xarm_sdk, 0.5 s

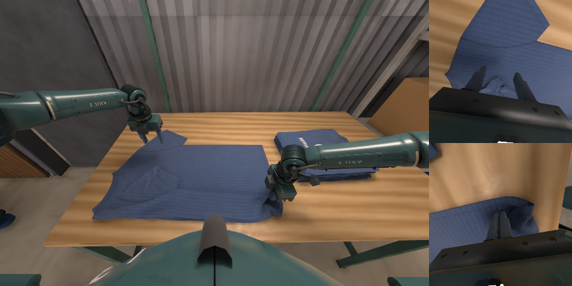R 371 -213 822, 0 0 -100, -100 -1 0, 2. L 577 262 914, 9 0 -100, 1 -100 0, 60. Base. Head 0 43. Camera 112 0 1329, 73 0 -68, 0 -100 0
right.set_servo_cartesian([371.4, -213.2, 822.2, -179.9, -0.1, -89.3])
right.set_gripper_position(18)
left.set_servo_cartesian([576.7, 261.8, 913.7, 179.9, -5.0, 0.6])
left.set_gripper_position(461)
base.move(0.0, 0.0, 0.0)
head.move(0.1, 42.9)

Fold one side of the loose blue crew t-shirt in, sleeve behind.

right.set_servo_cartesian([376.4, -219.0, 826.1, -186.5, 0.0, -89.3])
right.set_gripper_position(0)
base.move(0.2, 0.0, 0.0)
